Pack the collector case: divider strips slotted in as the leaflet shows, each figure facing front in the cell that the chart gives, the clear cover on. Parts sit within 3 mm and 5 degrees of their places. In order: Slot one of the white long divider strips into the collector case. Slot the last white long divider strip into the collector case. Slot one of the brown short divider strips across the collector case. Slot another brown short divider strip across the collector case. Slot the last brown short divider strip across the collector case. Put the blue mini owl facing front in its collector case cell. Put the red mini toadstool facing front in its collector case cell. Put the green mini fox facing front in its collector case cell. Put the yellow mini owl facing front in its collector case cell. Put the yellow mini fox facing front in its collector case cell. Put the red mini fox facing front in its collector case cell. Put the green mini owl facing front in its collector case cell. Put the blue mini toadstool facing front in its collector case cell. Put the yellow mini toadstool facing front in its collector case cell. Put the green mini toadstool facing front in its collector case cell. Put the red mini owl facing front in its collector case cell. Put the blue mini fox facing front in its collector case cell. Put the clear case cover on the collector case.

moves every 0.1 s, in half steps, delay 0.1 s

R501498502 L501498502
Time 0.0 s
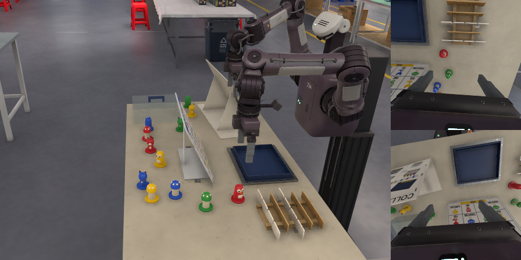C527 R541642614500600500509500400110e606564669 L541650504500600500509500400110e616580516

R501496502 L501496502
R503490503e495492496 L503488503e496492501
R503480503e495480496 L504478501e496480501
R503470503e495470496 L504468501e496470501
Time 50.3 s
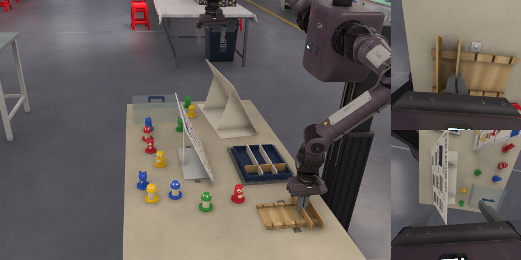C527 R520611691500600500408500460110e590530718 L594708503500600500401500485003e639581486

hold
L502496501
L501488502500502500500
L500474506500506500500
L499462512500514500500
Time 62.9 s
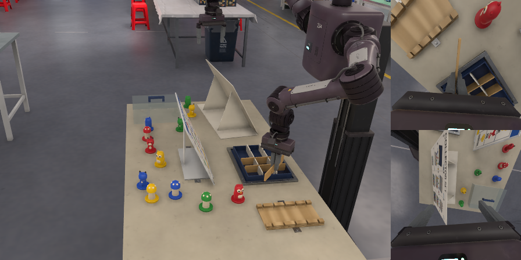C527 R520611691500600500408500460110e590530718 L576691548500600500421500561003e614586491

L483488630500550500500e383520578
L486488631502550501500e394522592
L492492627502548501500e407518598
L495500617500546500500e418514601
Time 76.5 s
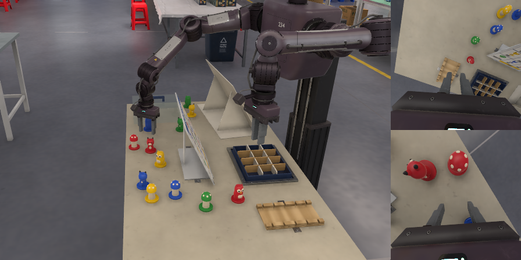C527 R448702633500600500409500540056e498590672 L548636497500600501455499590020e621556497

R502464504500496500500
R503450509500486500500
R502440518500468500500
R501442534500450500500
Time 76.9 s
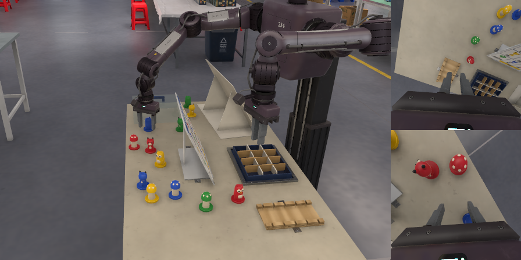C527 R448695634500600500407500535056e497585675 L548636497500600501455499590020e621556497

R500456553500432500500e503468541
R497470568500420500500e506488551
R496482577498420499500
R499492572499430497500 L501498503
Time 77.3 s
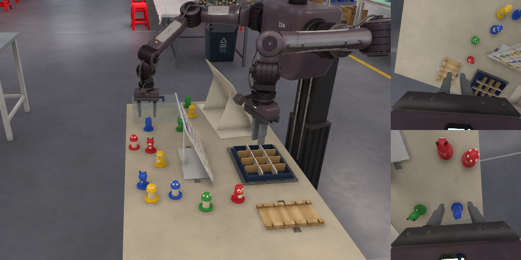C527 R448685644499600500401499487056e498577686 L548636497500600501455499590020e621556497

R499496558500444500500
R498496538502462501500
R501496520500482500500
R503498507500494500500
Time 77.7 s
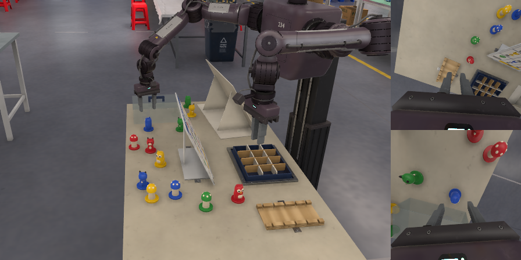C527 R447684657500600500416500446056e499573693 L548636497500600501456500590020e621556497

hold
hold
hold
hold
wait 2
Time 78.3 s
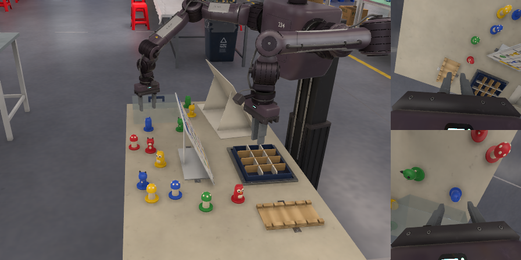C527 R447684658500600500417500444056e500573694 L548636497500600501456500590020e621556497

R502502501
R502508501
R503524502
R502540504
R502554504
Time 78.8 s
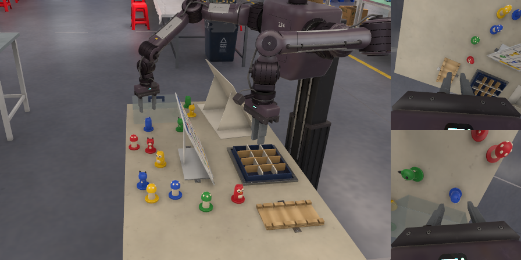C527 R447687658500600500417500444056e499575693 L548636497500600501455499590020e621556497

R503560502500500500469
R504552501
R503538499
R502522501
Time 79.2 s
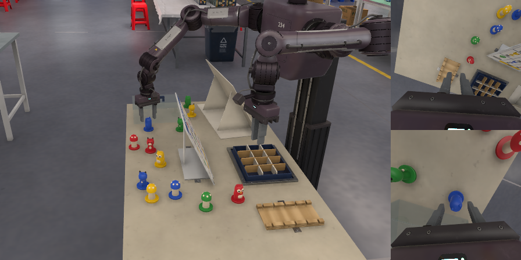C527 R447699658500600500417500444056e498582688 L548636497500600501455500590020e621556497

R503510502
hold
hold
hold
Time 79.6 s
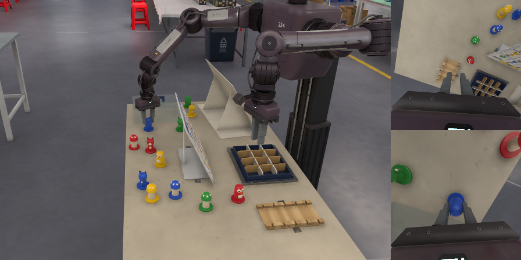C527 R447702658500600500417500444031e498585687 L548636497500600501455499590020e621556497

hold
R502498501500500500490
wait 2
R502494501
R503488502500502500500
R504468501500510500500
R509448497500518500500
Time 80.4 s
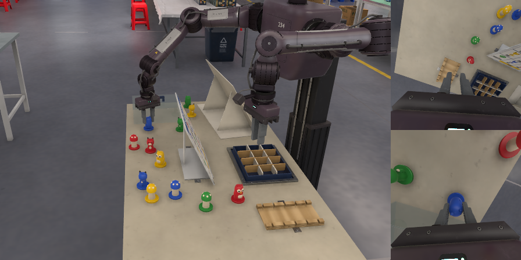C527 R447701658500600500416500446031e498584688 L548636497500600501455500590020e621556497

R522424493500532500500
R536408486500546500500
R558406479500554500500
R576414470500560500500
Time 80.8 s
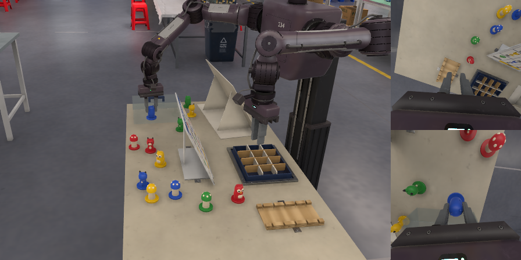C527 R453683655500600500404500472031e500575696 L548636497500600501455500590020e621556497

R595428461498560499500
R607442454499558497500
R612454453501558498500e506488512
R616460451500556500500e502490501
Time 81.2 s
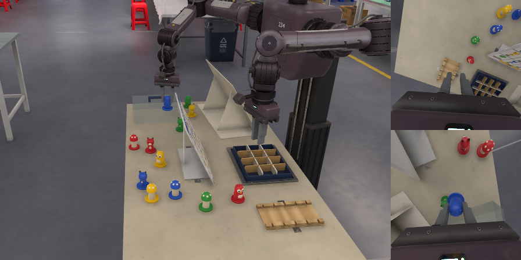C527 R474668647500600500401500516031e505570707 L548636497500600501455500590020e621556497

R617462450500554500500e495494489
R614464450499554497500e489484478
R607466454499550497500e486464461
R595470461501544498500e485456451
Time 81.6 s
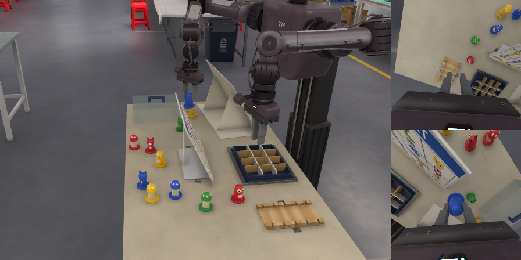C527 R499660635499600500416500555031e505568706 L548636497500600501455500590020e621555497

R574478471500534500500e488472460
R550484481498524499500e493488471
R528492490498514499500e495492482
R513496499498506499500e500490490
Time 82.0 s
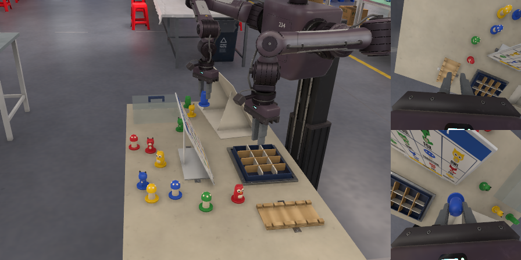C527 R513655629499600500431500572031e502561698 L548636497500600501455499590020e621556497

hold
hold
R502500501500500500500
hold
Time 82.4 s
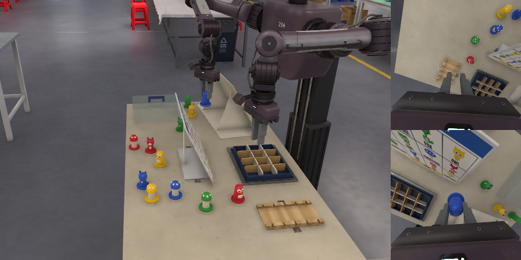C527 R514655629500600500432500573031e503559697 L548636497500600501456500590020e621555497

B500500501
B501503510
R501498503 B503509527
B505514544
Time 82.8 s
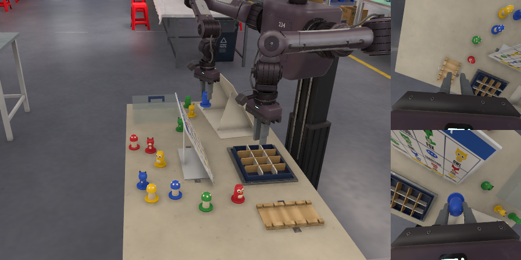C527 R514655627500600499430500572031e502560695 L551636495500600500454500589020e622555497

B506517555
B506519559
B505519556
B504515545
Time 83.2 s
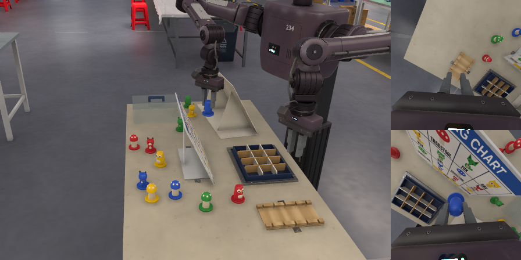C527 R517655601500600500419500559031e493559669 L576637478500600501439499579020e644555493

B503509530
B501503512
hold
hold
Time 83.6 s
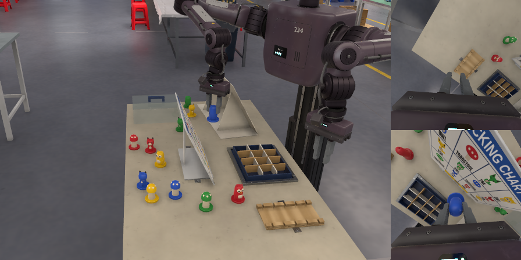C527 R520655591500600500415500553031e491560654 L588636472500600501433499575020e658555492

hold
hold
hold
hold
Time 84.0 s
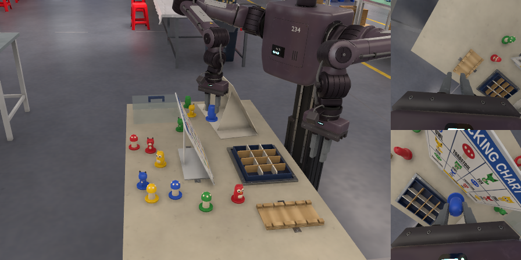C527 R519655592500600500415500553031e491559654 L587636473500600501434500575020e657555492

hold
hold
hold
R503498500500502500500
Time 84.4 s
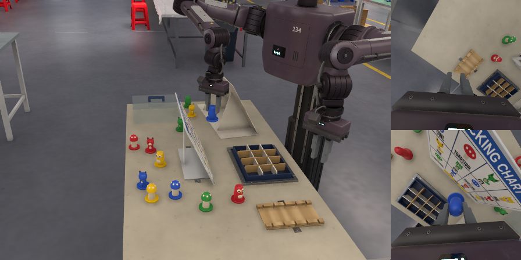C527 R520655592500600500415500553031e491559654 L587636473500600501434499575020e657555492

R509498495500504500500
R522500486500510500500
R536500475500518500500
R557500459500530500500e502494425
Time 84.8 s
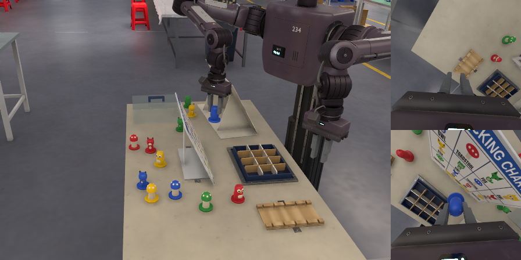C527 R523655589500600500419500558031e490559651 L587636473500600501434500575020e657555492

R574502445500540500500e514482396
R585508436500548500500e526492379
R591516431500554500500e532514376
R589532435499560498500e538538384
